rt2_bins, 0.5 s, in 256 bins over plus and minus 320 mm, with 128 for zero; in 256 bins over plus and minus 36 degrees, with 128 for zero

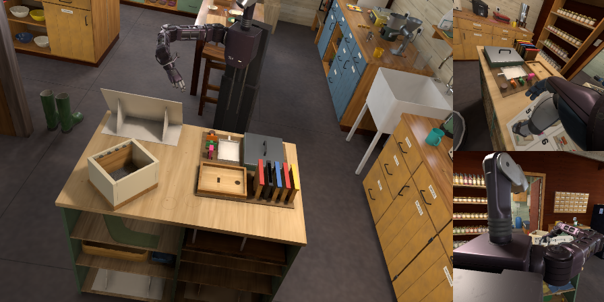R 530 -153 253, -27 17 -95, 54 84 -1, 55, tips 12 6 105, 20 73 106, 5 73 105, -8 34 55, -18 33 50. Base. Camera 2059 616 1327, -73 -20 -65, -40 90 17

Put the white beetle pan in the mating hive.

0 124 169 105 116 111 91 79 128 128 128 128 128 128 128 128 128 128 128 128 128 128 128 128 128 128
